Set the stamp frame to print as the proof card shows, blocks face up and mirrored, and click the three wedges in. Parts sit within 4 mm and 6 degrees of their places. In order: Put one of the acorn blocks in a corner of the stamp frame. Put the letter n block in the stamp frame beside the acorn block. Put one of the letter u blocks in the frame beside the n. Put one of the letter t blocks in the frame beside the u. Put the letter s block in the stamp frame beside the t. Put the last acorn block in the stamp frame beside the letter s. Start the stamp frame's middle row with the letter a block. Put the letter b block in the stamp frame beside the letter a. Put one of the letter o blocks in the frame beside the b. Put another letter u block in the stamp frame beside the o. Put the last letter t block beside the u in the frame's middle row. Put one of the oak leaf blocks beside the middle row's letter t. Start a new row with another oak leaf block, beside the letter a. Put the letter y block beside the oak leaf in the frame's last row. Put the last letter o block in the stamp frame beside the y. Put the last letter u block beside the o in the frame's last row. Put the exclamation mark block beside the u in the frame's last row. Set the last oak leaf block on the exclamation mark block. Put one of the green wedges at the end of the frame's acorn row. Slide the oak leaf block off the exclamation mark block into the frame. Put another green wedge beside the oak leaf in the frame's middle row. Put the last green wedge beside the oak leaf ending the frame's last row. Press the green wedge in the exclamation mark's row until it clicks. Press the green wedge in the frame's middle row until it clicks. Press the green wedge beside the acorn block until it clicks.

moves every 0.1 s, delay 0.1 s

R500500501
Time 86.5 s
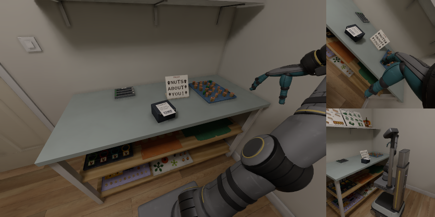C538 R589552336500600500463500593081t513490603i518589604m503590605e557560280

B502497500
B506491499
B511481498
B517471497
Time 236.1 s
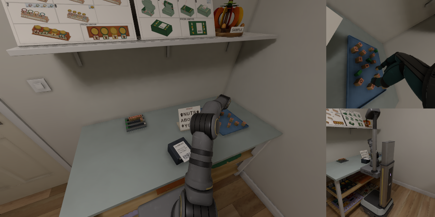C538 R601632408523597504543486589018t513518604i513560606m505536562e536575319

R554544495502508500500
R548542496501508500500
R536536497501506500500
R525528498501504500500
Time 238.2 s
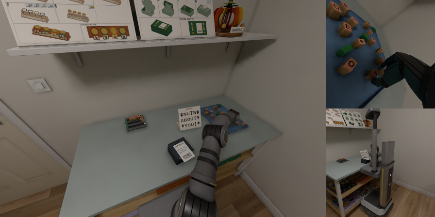C538 R627659406523597503555484582018t513518604i513560606m505536562e553596326

R501509501t499505500i500493500
hold
R500501500t500504500
Rt500501500i500496499
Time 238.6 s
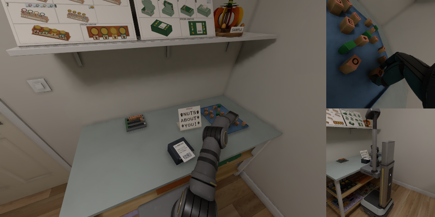C538 R628663407523597503555484582012t512521605i512556606m505536562e554599326

Rt501505499i501492498m500500499
Rt501509498i502488497m500500497
hold
R500499500t501510497i502489497m500500497
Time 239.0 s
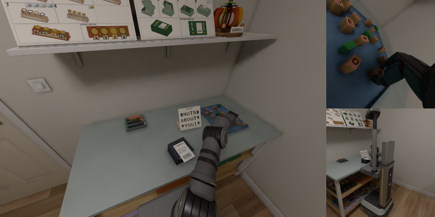C538 R628663407523597503555484582011t512522605i513554606m505536561e554599326

R500493500m500500497
R500485500
R500473500t501510498m500500497
R498466500
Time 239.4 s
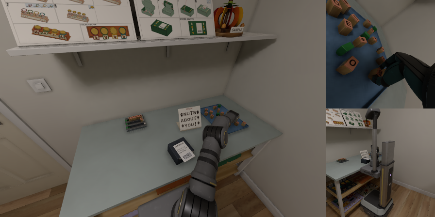C538 R628660407523597503555484582011t513522604i513554606m506537557e554599326

R493465501500499500500
R485469501500498500500m500500498
R471468502500496500500
R458463503500494500500
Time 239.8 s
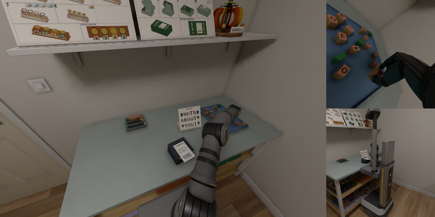C538 R625648407523597504553484583011t512522604i513554606m506537555e552593325

R447459504499492500500m500501499
R441458504499491500500
R439459504499491501500
R437459504499491501500
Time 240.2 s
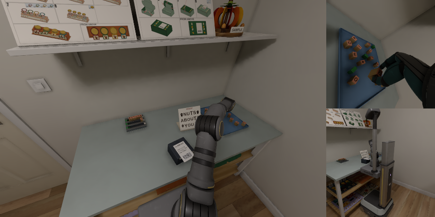C538 R610636408523597505547484587011t512522604i513554606m506537553e541579321

R436461505499491501500
R435462505500490500500
R434467505500490500500
R432473505500489500500e471484482
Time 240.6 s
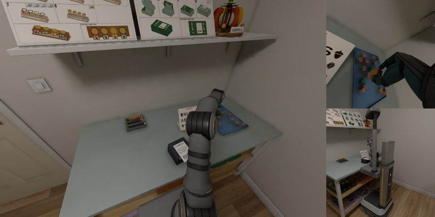C538 R585621409522597508535485592011t512522604i513554606m506538553e530569314

R429482505499489501500
R427490505499489501500
R426496505499489500500
R426498506499489500500
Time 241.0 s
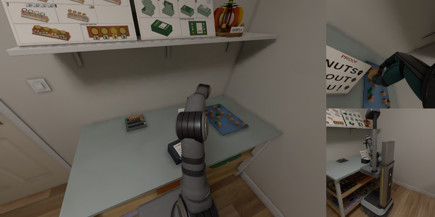C538 R560615411520597510523485596011t512522604i513554606m506538553e521564308

R426500506499489500500
R426501505499489501500
R426505505500489500500
R427509505500489500500
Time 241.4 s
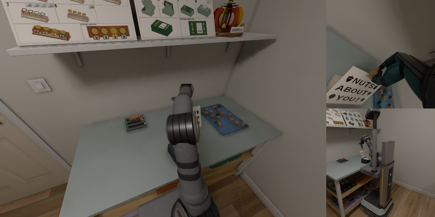C538 R534615412519598512510486599011t512522604i513554606m506538553e513562304

R428516506500489500500
R430521506500489501500
R431526505500489501500
R432528505500489500500
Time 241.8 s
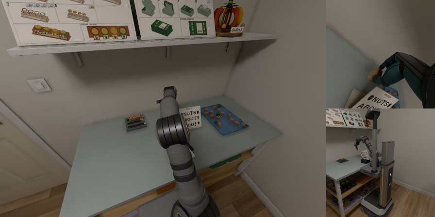C538 R512620414517597514498486599011t512522604i513554606m506538553e506564304

R432529504500489500500t502511497i501490497m500500499
R432529505500490500500
R432530505500490501500
R432530505499490501500
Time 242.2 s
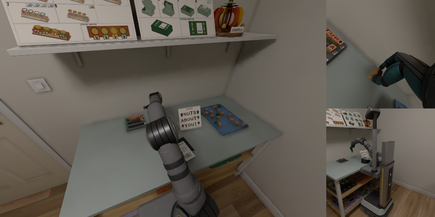C538 R488629415516597516486486598011t513522604i513554606m506538553e498570307

R433531505499490500500
R435531505500490500500
R440531504500490500500
R450529504500492501500
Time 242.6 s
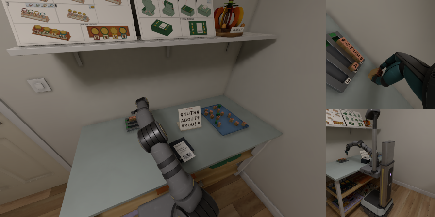C538 R462642417514598517473487595011t513522604i513554606m506538552e490581312

R464524503500494501500
R477518502
R488511501501498500500
hold
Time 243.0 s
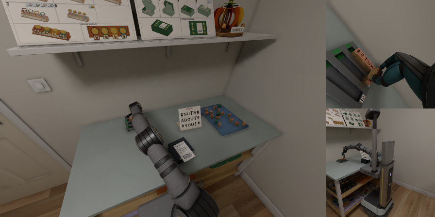C538 R449650418512598518467487593011t513522604i513554606m506538552e486591315

Rt500510498
R501500500500499501500
hold
hold
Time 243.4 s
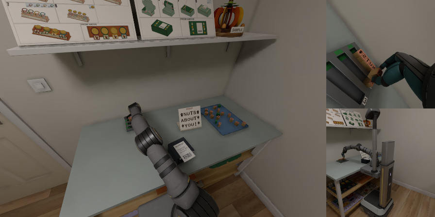C538 R448651418512598518466487593011t513522604i513554606m506538552e486592316

R501499500500500500500
R501501500
R501508500499499500500
R501517500499498500500
R502521501
